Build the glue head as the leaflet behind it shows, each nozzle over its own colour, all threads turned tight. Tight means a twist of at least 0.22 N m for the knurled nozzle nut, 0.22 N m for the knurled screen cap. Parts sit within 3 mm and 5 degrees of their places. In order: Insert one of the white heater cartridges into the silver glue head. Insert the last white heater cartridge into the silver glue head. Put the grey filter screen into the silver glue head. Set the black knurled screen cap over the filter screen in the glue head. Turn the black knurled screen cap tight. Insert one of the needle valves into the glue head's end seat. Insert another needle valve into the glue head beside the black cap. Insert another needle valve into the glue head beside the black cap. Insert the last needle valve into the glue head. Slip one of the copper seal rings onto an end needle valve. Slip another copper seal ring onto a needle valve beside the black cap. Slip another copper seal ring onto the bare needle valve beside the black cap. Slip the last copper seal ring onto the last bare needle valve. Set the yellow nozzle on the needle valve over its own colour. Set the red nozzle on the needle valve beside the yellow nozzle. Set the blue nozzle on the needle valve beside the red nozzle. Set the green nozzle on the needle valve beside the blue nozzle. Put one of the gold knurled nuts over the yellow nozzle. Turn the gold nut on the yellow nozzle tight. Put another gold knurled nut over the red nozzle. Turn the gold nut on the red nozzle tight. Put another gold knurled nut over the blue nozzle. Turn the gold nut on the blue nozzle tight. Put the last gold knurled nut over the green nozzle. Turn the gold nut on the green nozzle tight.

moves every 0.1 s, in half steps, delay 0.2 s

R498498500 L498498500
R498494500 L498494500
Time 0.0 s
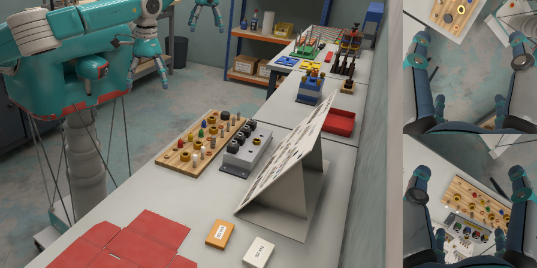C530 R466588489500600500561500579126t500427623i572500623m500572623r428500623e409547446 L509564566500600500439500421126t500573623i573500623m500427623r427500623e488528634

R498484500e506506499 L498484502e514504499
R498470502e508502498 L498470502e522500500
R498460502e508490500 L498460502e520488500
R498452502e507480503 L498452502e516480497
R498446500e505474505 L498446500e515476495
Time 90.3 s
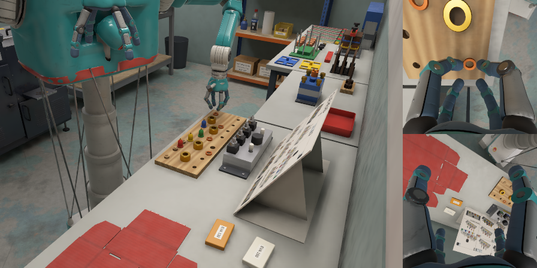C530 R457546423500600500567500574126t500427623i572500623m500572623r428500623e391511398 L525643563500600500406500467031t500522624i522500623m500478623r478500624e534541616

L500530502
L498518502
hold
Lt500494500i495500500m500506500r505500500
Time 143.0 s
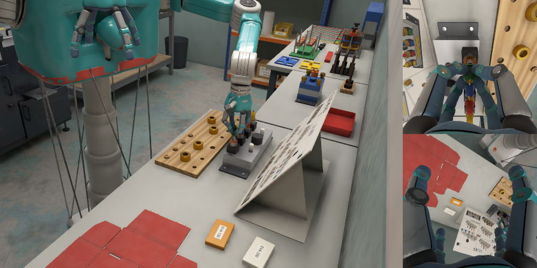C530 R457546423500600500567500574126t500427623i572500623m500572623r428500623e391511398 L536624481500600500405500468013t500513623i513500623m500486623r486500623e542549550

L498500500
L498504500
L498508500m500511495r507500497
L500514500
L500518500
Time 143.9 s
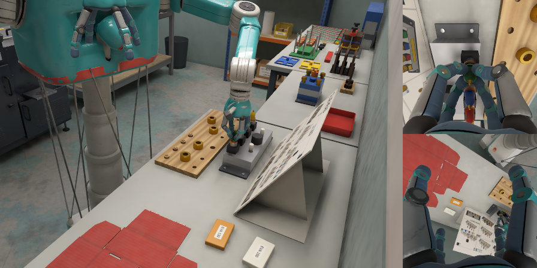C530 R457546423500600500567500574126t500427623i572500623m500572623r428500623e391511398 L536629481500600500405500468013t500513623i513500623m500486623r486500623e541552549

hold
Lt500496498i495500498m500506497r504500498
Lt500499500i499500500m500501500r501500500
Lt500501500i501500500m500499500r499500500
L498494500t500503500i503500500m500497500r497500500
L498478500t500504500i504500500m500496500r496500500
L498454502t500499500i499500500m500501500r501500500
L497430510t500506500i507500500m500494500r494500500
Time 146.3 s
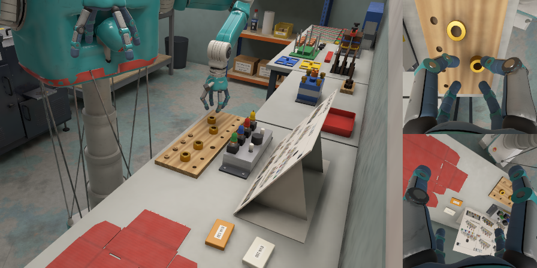C530 R457546423500600500567500574126t500427623i572500623m500572623r428500623e391512399 L522634540500600500406500467045t500529623i529500624m500471624r471500623e542544600

L498506504
hold
hold
L500514500
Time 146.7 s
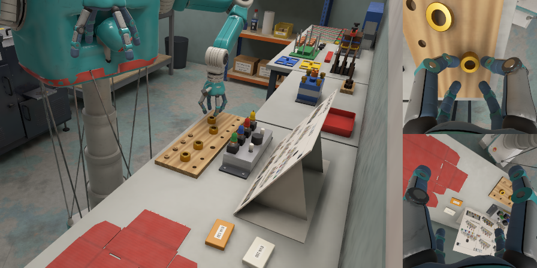C530 R457546423500600500567500574126t500427623i572500623m500572623r428500623e391512399 L520640545500600500406500467045t500529623i529500624m500471624r471500623e541546602

L500528500t500495500i494500500m500505500r504500500
L500534500t500494500m500506500r505500500
L498530500t500494500i494500500m500506500r505500500
L498516502t500494500i493500500m500506500r505500500
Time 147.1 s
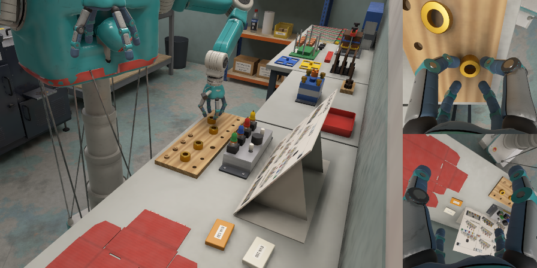C530 R457546423500600500567500574126t500427623i572500623m500572623r428500623e391512399 L521644545500600500406500467041t500527623i527500624m500473624r472500623e541549602

Lt500494500i493500500m500506500r505500500
L500498500t500494499i496500499m500506499r505500500
Lt500498499m500503499r501500500
Lt500493497i489500495m500511495r508500496
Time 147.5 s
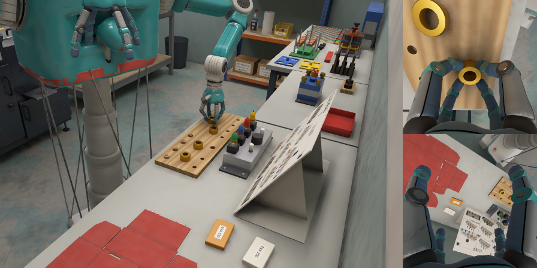C530 R457546423500600500567500574126t500427623i572500623m500572623r428500623e391512399 L520647545500600500406500467030t500521624i521500624m500478624r477500624e541552601

Lt500488494i482500491m500518491r516500492
L500496502500494500500t500484493i477500489m500522489r520500490
L500488502500456500500t500487494i481500491m500519491r516500492
L502478500500416500500t500490495i484500493m500515493r513500494
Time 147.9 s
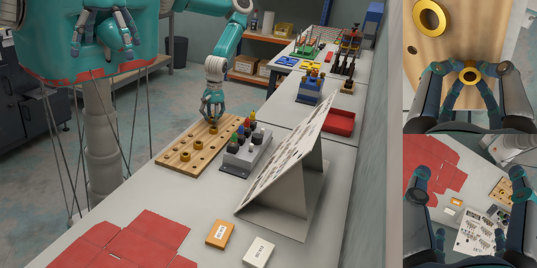C530 R457546423500600500567500574126t500427623i572500623m500572623r428500623e391512399 L521648545500600500406500466028t500520623i520500623m500479623r479500623e541552601

L506468496500396500500i485500493
L513460489500392500500t500488494i483500492m500518492r515500493e499488510
L523454483500392500500t500487494i481500491m500519491r517500492e502480504
L533450478500392500500t500485493i479500489m500521489r519500491
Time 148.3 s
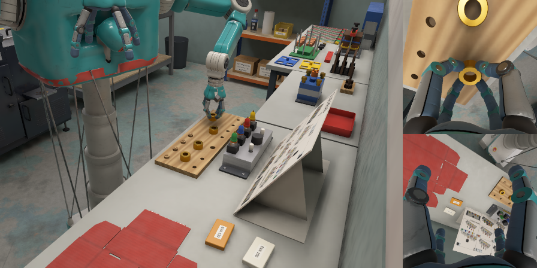C530 R457546423500600500567500574126t500427623i572500623m500572623r428500623e391512399 L522643545500600500442500419028t500520623i520500623m500479623r479500623e540552603

L537452476500392500500
L541454474500392500500
L543456472500392500500
L543458472498392500500
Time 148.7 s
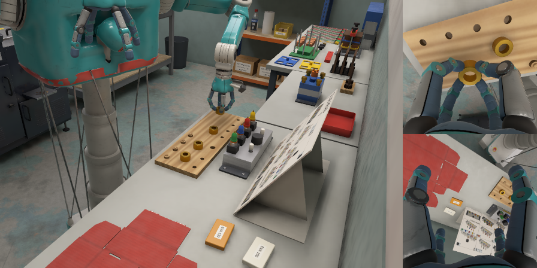C530 R457546423500600500567500574126t500427623i572500623m500572623r428500623e391512399 L530632539500600500528500404027t500520623i520500623m500479623r479500622e540548603

L544460470500392500500e507492486
L546462469500392500500e509492477
L546464467500392500500
L546466469500392500500
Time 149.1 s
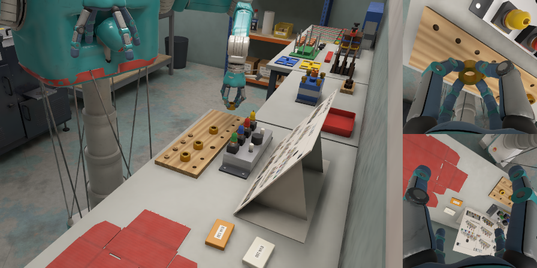C530 R457546423500600500567500574126t500427623i572500623m500572623r428500623e391512399 L539625533500600500583500445027t500520623i520500623m500479623r479500622e541547602

L546470469500392500500
L546474469500392500500
L541482472500392500500
L533490476500392500500
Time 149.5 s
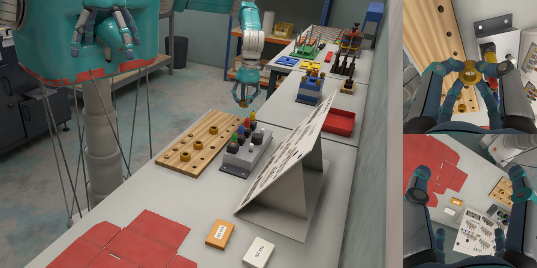C530 R457546423500600500567500574126t500427623i572500623m500572623r428500623e391512399 L549619526500600500598500522027t500520623i520500623m500479623r479500622e543547597

L523500485500392498500
L514508493500400498500e501508490
L504506498498436500500
hold
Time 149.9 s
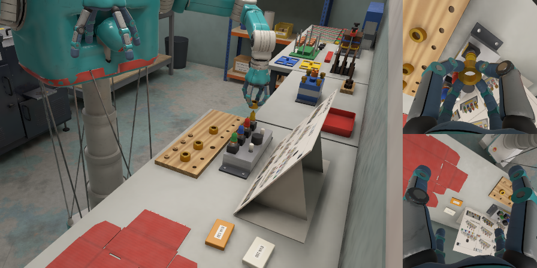C530 R457546423500600500567500574126t500427623i572500623m500572623r428500623e391512399 L556618522500600500553500585027t500520623i520500623m500479623r479500622e544549592

L498498502500496500500
hold
hold
L498502502
L498506502
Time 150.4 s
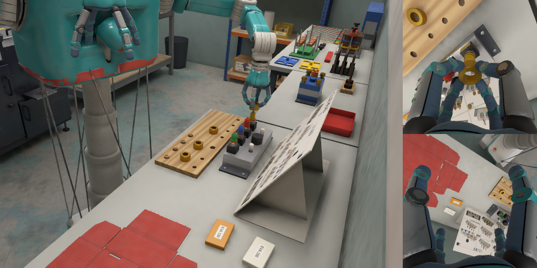C530 R457546423500600500567500574126t500427623i572500623m500572623r428500623e391512399 L556619521500600500536500593027t500520623i520500623m500479623r479500622e544550591

L498514502
L498518500
L498524500
L498528500
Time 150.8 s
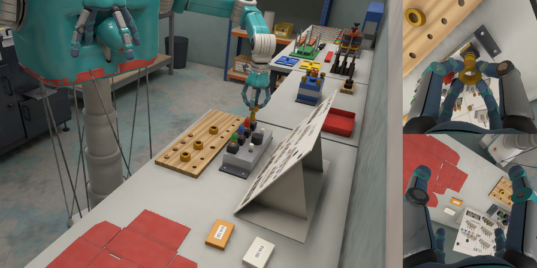C530 R457546423500600500567500574126t500427623i572500623m500572623r428500623e391512399 L556621521500600500536500593027t500520623i520500623m500479623r479500622e544552591

L498528502
L500526500
L498520500
L498514502
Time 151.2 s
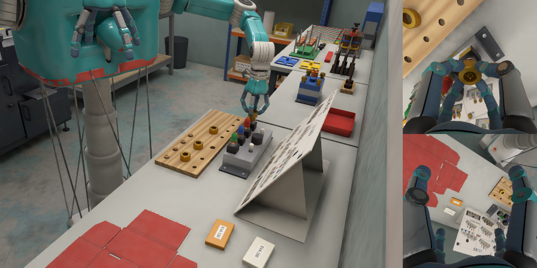C530 R457546423500600500567500574126t500427623i572500623m500572623r428500623e391512399 L556628521500600500536500593027t500520623i520500623m500479623r479500622e543555590

L498506502
hold
hold
L500498500500550500500t500484492i478500489m500522489r521500490
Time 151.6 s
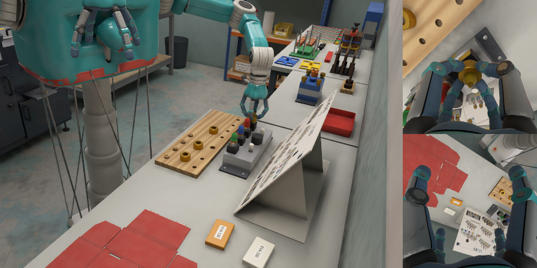C530 R457546423500600500567500574126t500427623i572500623m500572623r428500623e391512399 L556631521500600500536500593027t500520623i520500623m500479623r479500622e543556590

L500498502500600500500i477500488m500523488r522500489
L500498502500620500500t500483492
L500498502500620500500
L498500502500620498500
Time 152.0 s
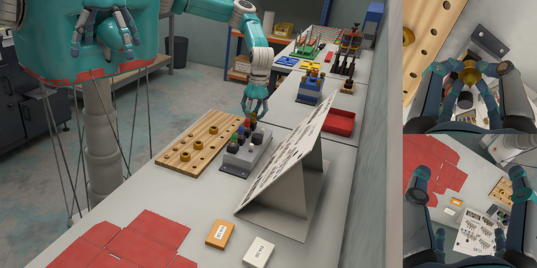C530 R457546423500600500567500574126t500427623i572500623m500572623r428500623e391512399 L556631522500600500566500575027t500520623i519500623m500479623r479500622e543555589

L498500502500622498500e504486496
L498498502500622500500
L500500502500622500500
L498500502500622500500
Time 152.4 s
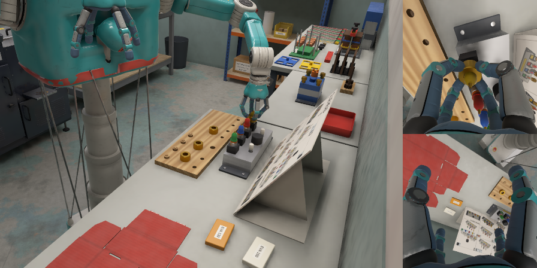C530 R457546423500600500567500574126t500427623i572500623m500572623r428500623e391512399 L556631522500600500600500496027t500520623i519500623m500479623r479500622e544553589

L498498502500622500500
L498500502500622500500
L498500502500622500500
L498498502500622500500
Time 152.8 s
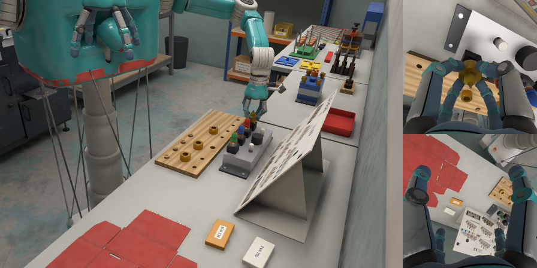C530 R457546423500600500567500574126t500427623i572500623m500572623r428500623e391512399 L556631521500600500550500413027t500520623i519500623m500479623r479500622e544551588

L498498502500622500500
L498498502500622500500e502490496
L498498500500622500500
L498498500498622500500
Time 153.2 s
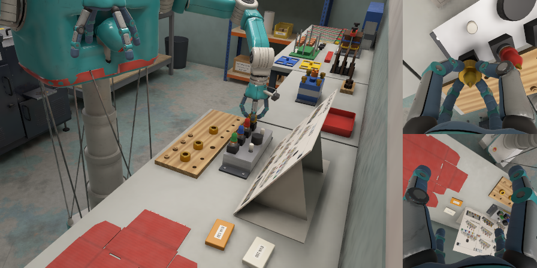C530 R457546423500600500567500574126t500427623i572500623m500572623r428500623e391512399 L556631521500600500463500407027t500520623i520500623m500479623r479500622e545550587

L498498502498622500500
L498498500500622498500
L498498500500622498500
L498498500500622500500
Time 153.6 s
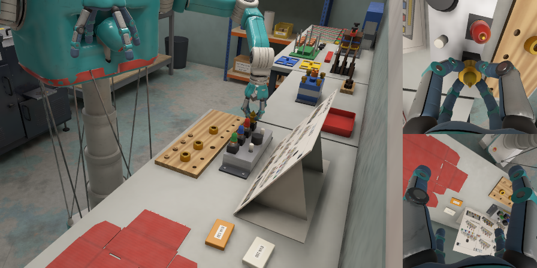C530 R457546423500600500567500574126t500427623i572500623m500572623r428500623e391512399 L556631521500600500408499460027t500520623i520500623m500479623r479500622e545549587

L500498500500622500500t500487494i482500492m500518492r517500492e502492496
L500498500500622500500t500496498i494500498m500507498r506500498
L498498502500612498500t500501500i501500500m500499500r499500500
L498498500500570500500t500502500i502500500m500498500r498500500
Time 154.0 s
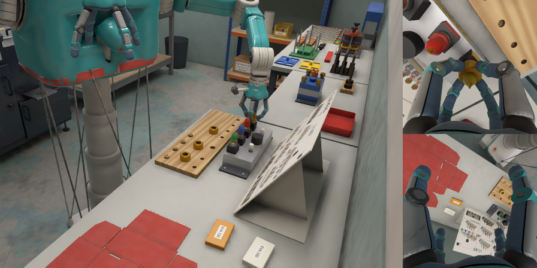C530 R457546423500600500567500574126t500427623i572500623m500572623r428500623e391512399 L556631521500600500418500557028t500520623i520500623m500479623r479500622e545547586

L500498500500528500500t500503500i503500500m500497500r497500500
Lt500504500i504500500m500496500r496500500
L498498502t500504500i505500500r496500500
L498498502r498500500
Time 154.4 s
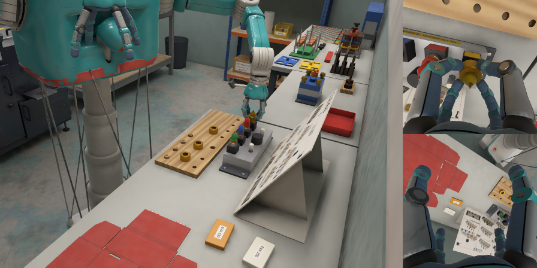C530 R457546423500600500567500574126t500427623i572500623m500572623r428500623e391512399 L556631521500600500449500586034t500523623i523500624m500476623r476500623e545547586

L498498502500492500500
L500496502500450500500
L500496502500404500500
L500496502500384500500e500500500
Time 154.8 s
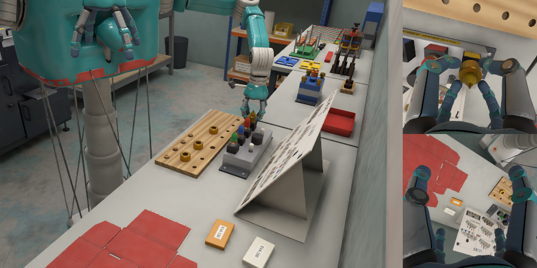C530 R457546423500600500567500574126t500427623i572500623m500572623r428500623e391512399 L556631521500600500443500582040t500527624i527500624m500474624r473500623e545547586

L500498500500380500500
L500498500500378500500
L498498502500378500500
L498496502500378500500
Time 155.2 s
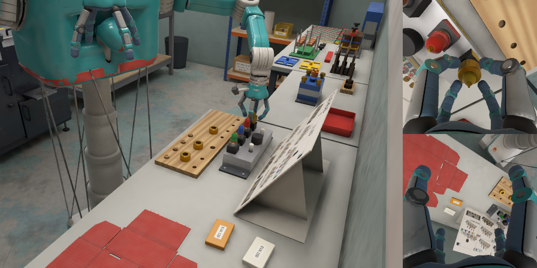C530 R457546423500600500567500574126t500427623i572500623m500572623r428500623e391512399 L556631521500600500401500512040t500527624i527500624m500473624r473500623e545548586

L498496502500378500500
L498498502500378500500
L498498502498378500500
L498498500498380500500e500500500
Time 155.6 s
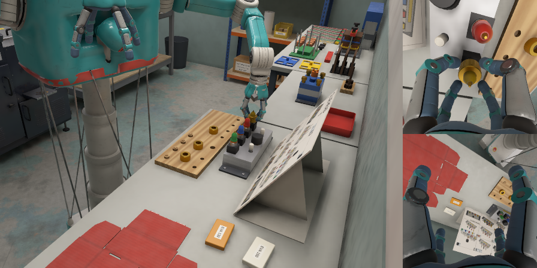C530 R457546423500600500567500574126t500427623i572500623m500572623r428500623e391512399 L556631521500600500421500438040t500527624i527500624m500473624r473500623e545549587

L500496502500380500500
L500496500500378500500
L498498502500378500500
L498498502500380500500
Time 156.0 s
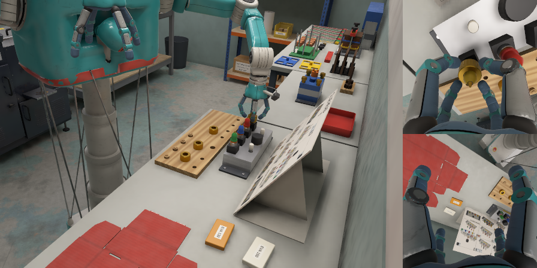C530 R457546423500600500567500574126t500427623i572500623m500572623r428500623e391512399 L556631522500600500510500401040t500527624i527500624m500473624r473500623e544550588

L498498502500380502500
L498496500500378502500
L500496500500378500500
L500498502500378500500
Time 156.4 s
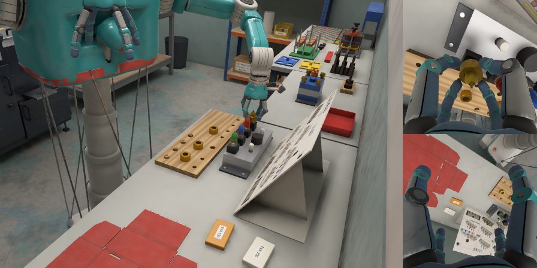C530 R457546423500600500567500574126t500427623i572500623m500572623r428500623e391512399 L556631522500600500584500446040t500527624i527500624m500473624r473500623e544552588

L498498502500378500500
L498498500500378500500
L498498500500380500500t500495499i495500499m500505499r504500500e500504498
L500496500500380500500t500494499i494500499m500506499
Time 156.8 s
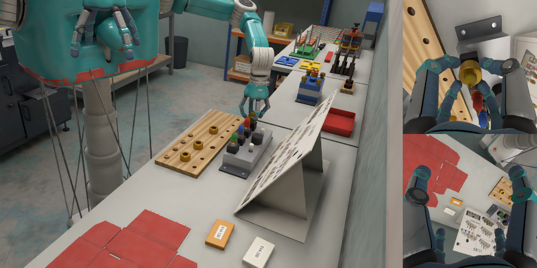C530 R457546423500600500567500574126t500427623i572500623m500572623r428500623e391512399 L556631522500600500595500532040t500527624i527500624m500473624r473500623e543555589

L500496500500386500500t500494500i494500500m500506500r504500501
L498498500500428500500t500496500i495500500m500502500r505500500
L498498500500474500500t500501500i495500500m500499500r505500500
Li499500500r506500500
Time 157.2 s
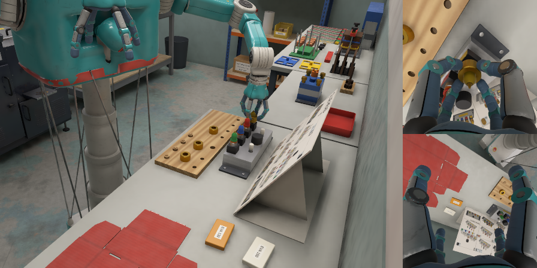C530 R457546423500600500567500574126t500427623i572500623m500572623r428500623e391512399 L556631521500600500540500592031t500522623i522500623m500477624r477500623e543556589

Lt500493497i491500496m500510496r509500496
L500498502500508500500t500487495i483500492m500518493r517500492
L498498502500550500500t500487495i482500491m500518492r517500491
L498496502500594500500
